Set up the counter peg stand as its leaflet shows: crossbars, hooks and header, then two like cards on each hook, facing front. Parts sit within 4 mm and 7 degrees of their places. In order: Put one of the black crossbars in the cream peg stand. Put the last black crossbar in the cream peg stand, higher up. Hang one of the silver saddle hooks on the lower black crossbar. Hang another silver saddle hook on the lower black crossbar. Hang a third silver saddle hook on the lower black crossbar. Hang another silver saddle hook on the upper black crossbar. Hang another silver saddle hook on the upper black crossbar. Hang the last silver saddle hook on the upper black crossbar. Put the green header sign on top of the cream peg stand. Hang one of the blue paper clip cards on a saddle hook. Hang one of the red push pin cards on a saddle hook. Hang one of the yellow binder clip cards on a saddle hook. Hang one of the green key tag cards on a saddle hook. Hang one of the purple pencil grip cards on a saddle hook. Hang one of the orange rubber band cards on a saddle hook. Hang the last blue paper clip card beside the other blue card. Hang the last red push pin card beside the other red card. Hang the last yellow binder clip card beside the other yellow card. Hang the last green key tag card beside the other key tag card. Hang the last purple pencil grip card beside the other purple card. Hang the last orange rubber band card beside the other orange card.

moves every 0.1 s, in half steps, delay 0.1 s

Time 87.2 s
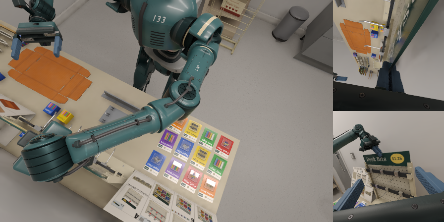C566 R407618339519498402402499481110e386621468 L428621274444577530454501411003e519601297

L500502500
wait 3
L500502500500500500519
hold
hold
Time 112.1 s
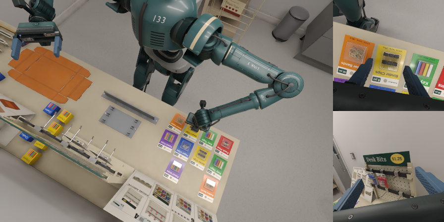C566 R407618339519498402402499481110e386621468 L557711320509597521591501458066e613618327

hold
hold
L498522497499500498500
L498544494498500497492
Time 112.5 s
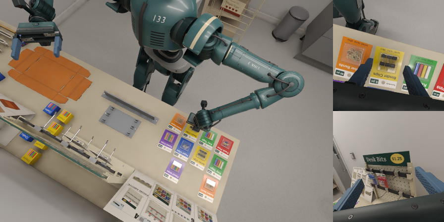C566 R407618339519498402402499481110e386621468 L557712320509597521591501458066e612618326

L499544496
L499532498
L500516500
L500504500
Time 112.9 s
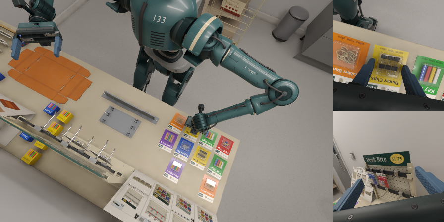C566 R407618339519499402402499481110e386621468 L557720320510597521591499458058e609620321

hold
L500500500500500500478
hold
hold
hold
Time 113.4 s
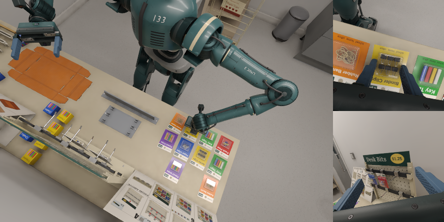C566 R407618339519498402402499481110e386621468 L557720320510597521591499458049e609620321

hold
hold
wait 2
L491478489494500502500
L474458476487500506500
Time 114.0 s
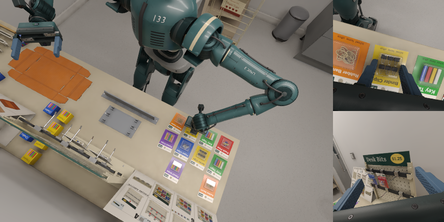C566 R407618339519499402402499481110e386621468 L557719320510597520591499458047e609620321

L449448467479500512500
L425448459473500513500
L405456455470500513500
L399466457470500513500
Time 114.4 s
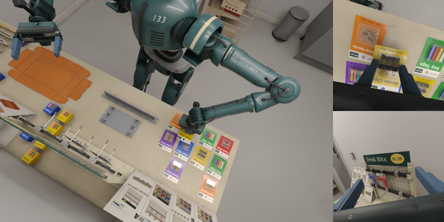C566 R407618339519498402402499481110e386621468 L541707310501600500591499458047e608620319

L397470458469502516500
L397470458469502516500
L397468461469500516500e434510441
L395466462468500517500
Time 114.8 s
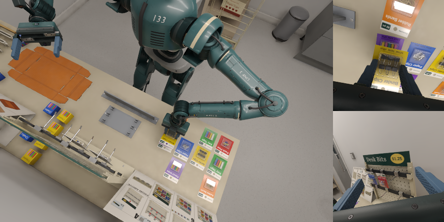C566 R407618339519498402402499481110e386621468 L521701303491598481591499458047e599623310

L396464466468502517500
L397462472467502515500
L399460478465502516500
L401458484466500518500e408510463
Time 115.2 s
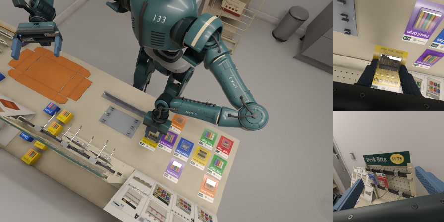C566 R407618339519499402402499481110e386621468 L499693296480588457590500457047e581626298

L404454489466500518500
L407452494467502515500
L409454501467502515500
L411452504465500516500e400510490
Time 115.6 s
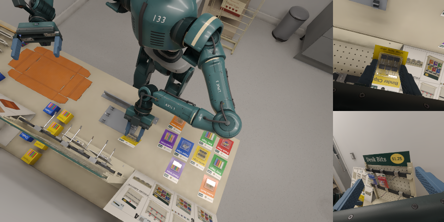C566 R407618339519499402402499481110e386621468 L475682294468569435590500456047e555629291

L413450507465500516500e400506497
L414448512465502516500e401500503
L415450513465502516500
L417450512467502515500
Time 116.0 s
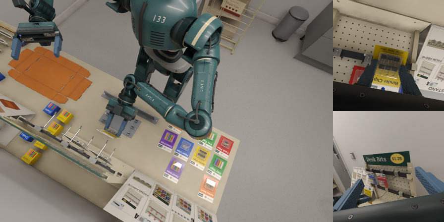C566 R407618339519498402402499481110e386621468 L456671296461545420590500456047e533630292

L417450512467502515500
L418450514468502517500e416488525
L431458512473502513500e430486525
L451468509479500509500
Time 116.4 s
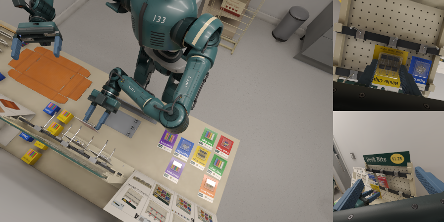C566 R407618339519498402402499481110e386621468 L440662299457523413590500455047e519629296

L474484505489500505500
hold
hold
hold
